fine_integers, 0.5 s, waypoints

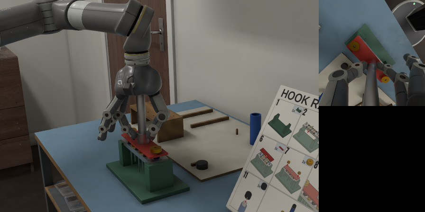R 481 -200 133, 0 0 -100, -68 73 0, 23, tips 0 -24 175, 30 95 176, 0 22 178, -30 96 176. Base. Camera -24 -1138 540, 49 82 -31, 85 -53 -5
48109,-19967,13350,11428,-29241,-26,2260,0,-2419,17513,3034,9507,17592,0,2171,17778,-3034,9623,17596,0,0,0

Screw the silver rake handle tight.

48309,-19774,13476,7234,-30565,24,793,0,-403,16688,3034,9480,17603,0,-1059,16241,-3034,9504,17605,4,-2,-2
